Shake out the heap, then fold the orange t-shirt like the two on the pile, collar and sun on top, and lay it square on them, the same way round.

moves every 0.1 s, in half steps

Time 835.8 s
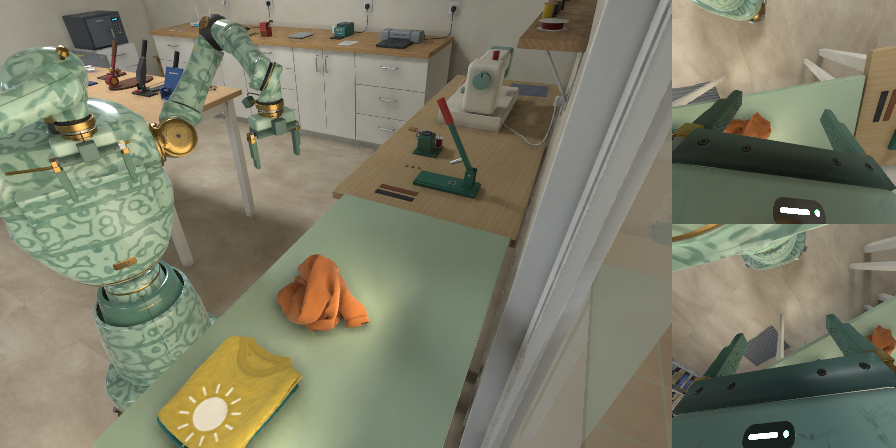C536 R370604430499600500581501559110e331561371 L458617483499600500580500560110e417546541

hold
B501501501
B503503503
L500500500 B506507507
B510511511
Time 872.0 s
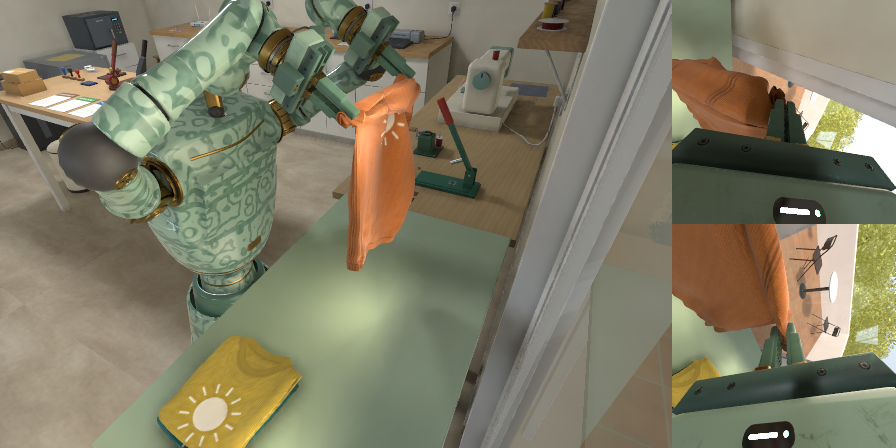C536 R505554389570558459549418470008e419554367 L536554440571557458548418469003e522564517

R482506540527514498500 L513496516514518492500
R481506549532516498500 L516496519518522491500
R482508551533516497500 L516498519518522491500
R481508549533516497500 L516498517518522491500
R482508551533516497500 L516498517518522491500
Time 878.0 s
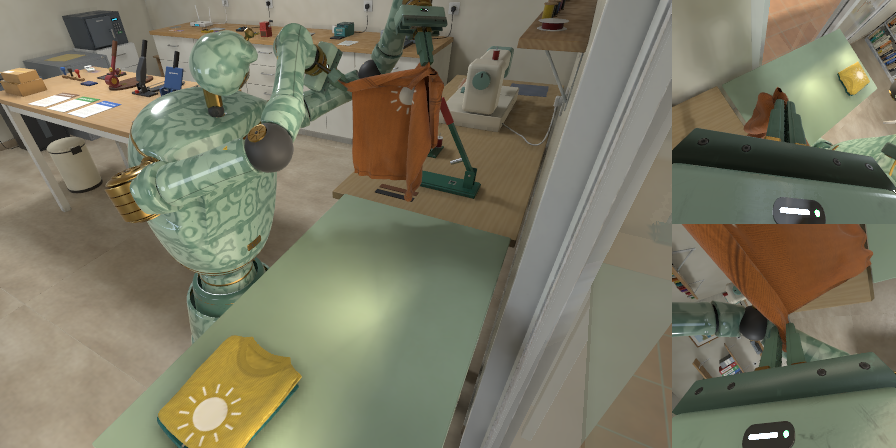C536 R506578513554561558455579459008e466576417 L552559483510574433404489474003e526581548

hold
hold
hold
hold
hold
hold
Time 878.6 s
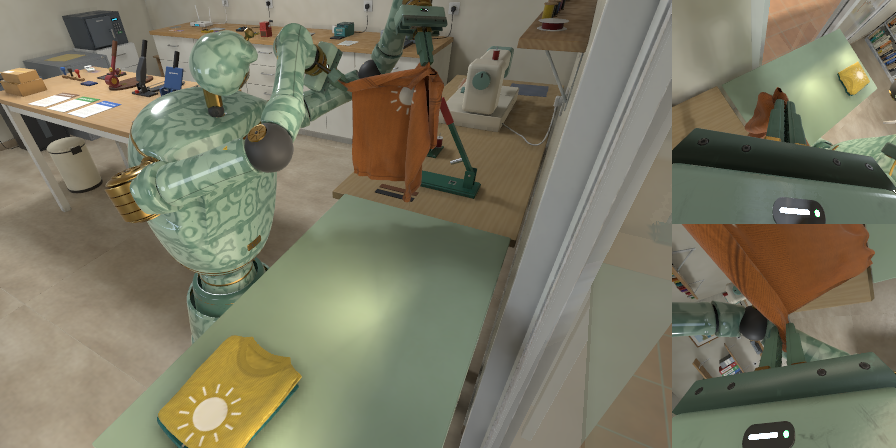C536 R506578513554561558455579459008e466576417 L552559483510574433404489474003e526581548

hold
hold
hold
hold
R487524479497500503500e497498471 L487522479503504497500e501500502
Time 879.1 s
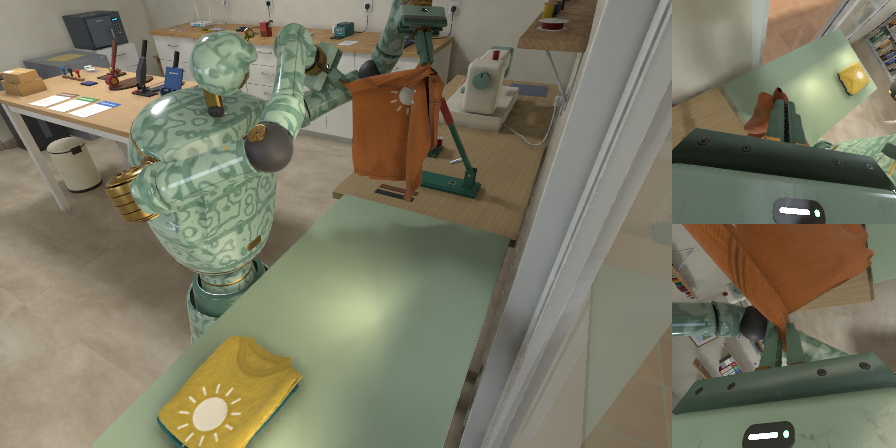C536 R505579513554561558455579458008e466576417 L552559482510574434404489474003e526581548

R477548460497502508500e496504448 L475544460506508493500e511530489
R471554449495502509500 L471554449507512491500
R471554449493502509500 L471554449507512491500
R470554454493502509500 L470552454505512491500
R469554454494502511500 L469552454505512491500
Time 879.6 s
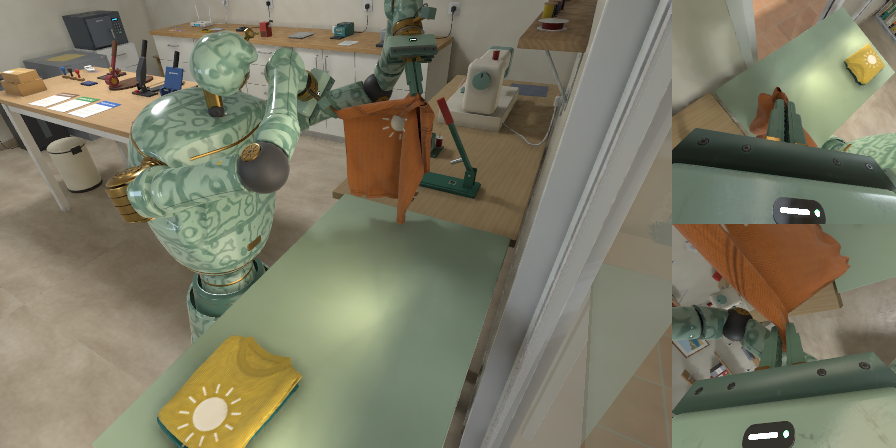C536 R498594500551568553448573456008e465580404 L544574470509577437401499484003e529590545

R470554454494502511500 L470554452506510493500
R470554452493500509500 L472554451508510493500
R470554452493500509500 L472552453508512493500
R470552454494502511500 L470552454506512493500
R470554454494502511500 L470552454505510491500
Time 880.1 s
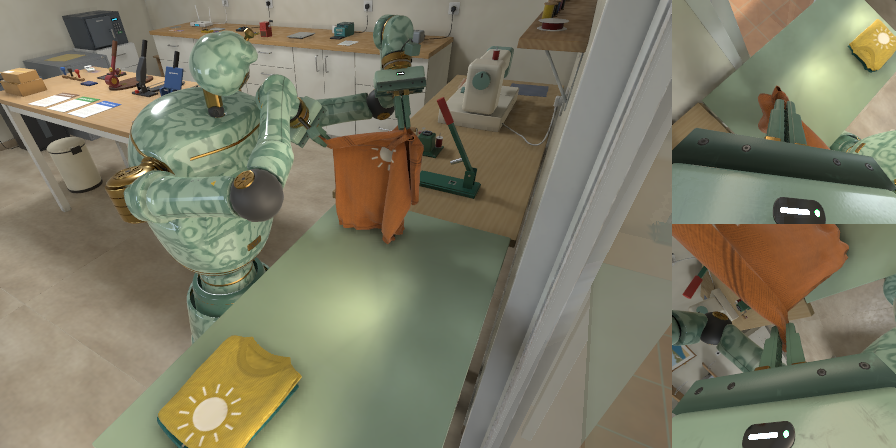C536 R490609487545575549441566453008e463587392 L537589457509581441400506494003e532599537

R470554454493502509500 L472552453505510491500
R470554452493502509500 L472552453505512491500
R470554454492502512500 L470552454507512491500
R470552454492502512500 L470552454507510491500
R470554454493502509500 L470552454506510493500
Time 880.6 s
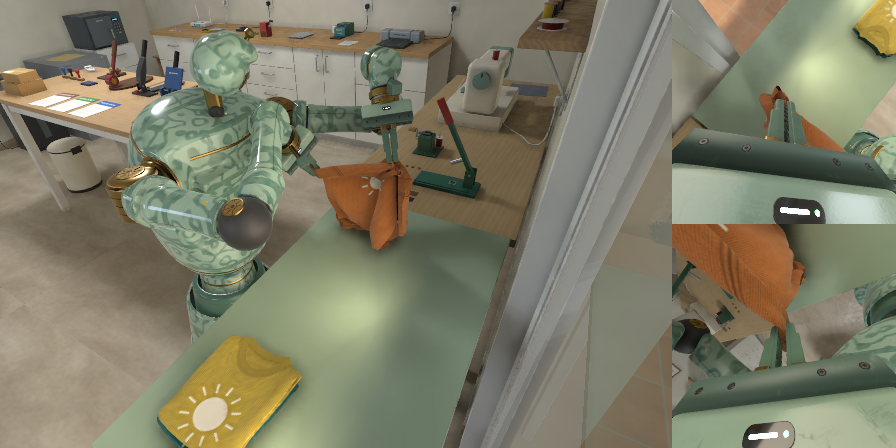C536 R482624474538582543435557450008e459594381 L529603444510583445401514504003e532607527

R470554452493502509500 L472552453506512493500e496538452
R470554452493502509500 L472552453505512491500
R470554452493502509500 L472552453505510491500
R469554450491500510500 L472552453506508493500
R469554450489500511500 L470552454505508496500
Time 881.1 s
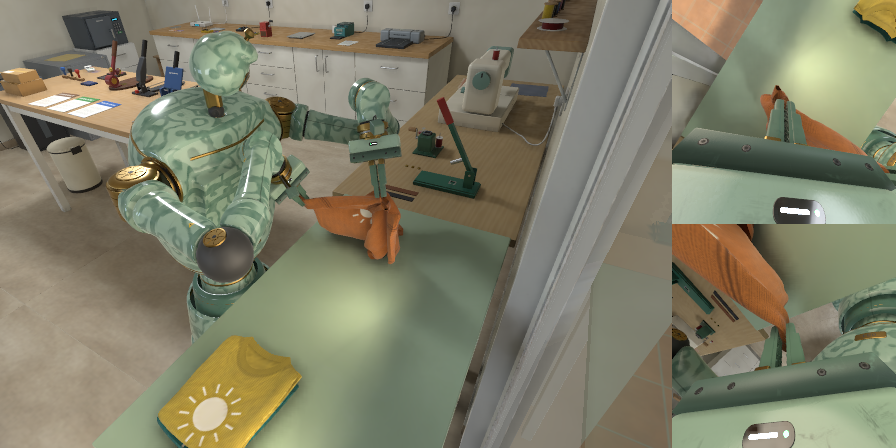C536 R474639460532587537430548447008e451602370 L521618431509586449403519515003e530616514

R470554454489502511500 L472552453503508497500
R481548473489502511500 L473552455503508497500
R493542492487502512500 L470552454503508497500e476546456
R499538503487502510500 L470554454503508497500
R499534503489500509500 L473552455503506497500
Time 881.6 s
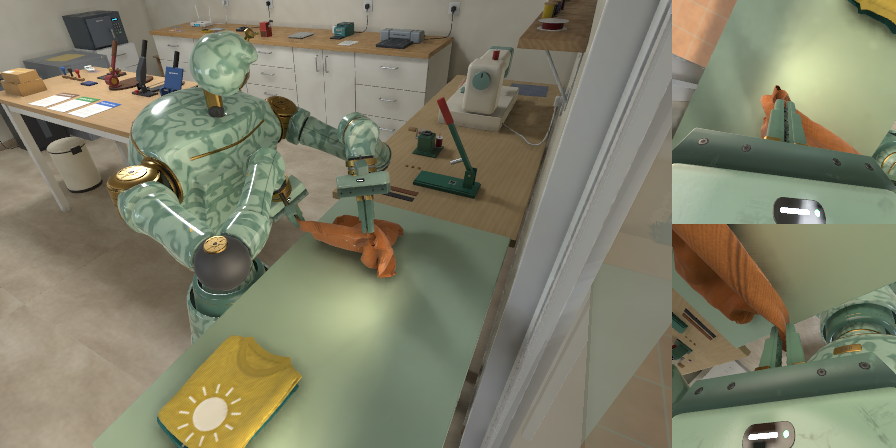C536 R471651455524593527425535444008e449605369 L513633418508587452405521523003e524627502

R493530492489500511500 L472552453503506497500
R486530482489502511500 L470552454503508497500
R483530474489502509500 L470552454503508497500
R482528471489502509500 L472554453503506497500e461540462
R478528468489500509500 L472554453503506497500
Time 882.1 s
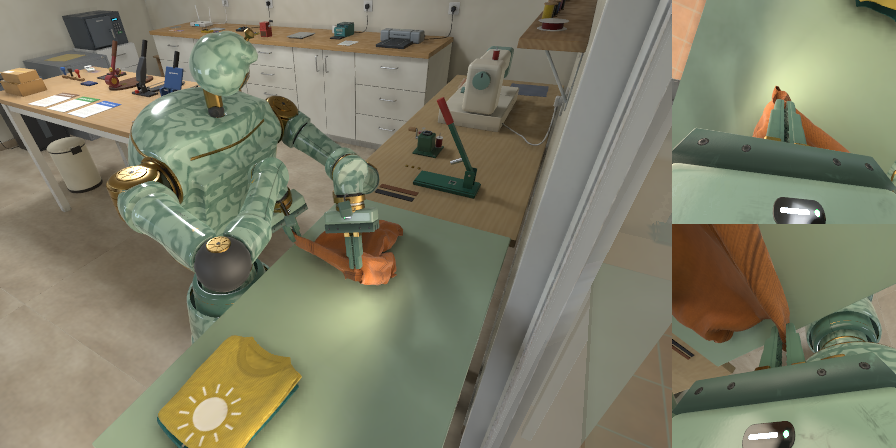C536 R467658450516597518422523443008e450606369 L506646407507589454407522529003e515637492

R477528464489500511500 L470552454502508495500
R476528462489502511500 L470552454500508496500
R473530461489502509500 L472554453501508497500
R475530459489502509500 L470552454503508497500
R474528457489500511500 L470548452503508497500
